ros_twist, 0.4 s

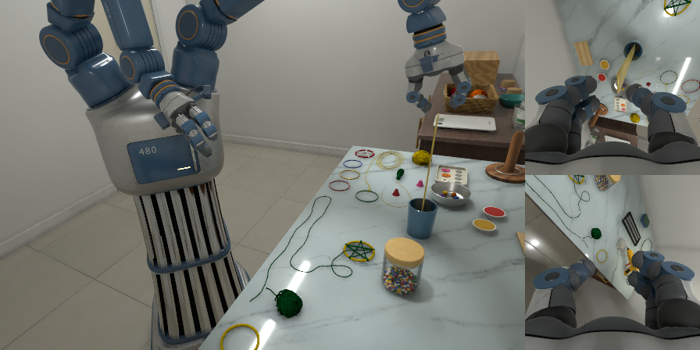R 438 101 325, 61 42 -67, 74 0 67, 42, tips 0 -33 116, 15 32 117, -15 32 117. L 508 606 353, 20 20 -96, -68 -68 -28, 33, tips 0 28 116, 15 -28 117, -15 -28 117. Camera 1076 70 555, -87 20 -45, 27 96 -8

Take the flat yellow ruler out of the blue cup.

right_twist: {linear: {x: 0.002, y: 0.061, z: -0.047}, angular: {x: 0.64, y: -0.02, z: -0.33}}
right_gripper: {position: 0.043}
right_thumb: {thumb_x: 0.000, thumb_y: 0.000, thumb_z: 0.000}
right_index: {index_x: 0.000, index_y: 0.000, index_z: 0.000}
right_middle: {middle_x: 0.000, middle_y: 0.000, middle_z: 0.000}
left_twist: {linear: {x: -0.001, y: -0.002, z: -0.129}, angular: {x: 0.00, y: 0.00, z: 0.02}}
left_gripper: {position: 0.021}
left_thumb: {thumb_x: 0.000, thumb_y: -0.015, thumb_z: 0.000}
left_index: {index_x: 0.000, index_y: 0.011, index_z: 0.000}
left_middle: {middle_x: 0.000, middle_y: 0.011, middle_z: 0.000}
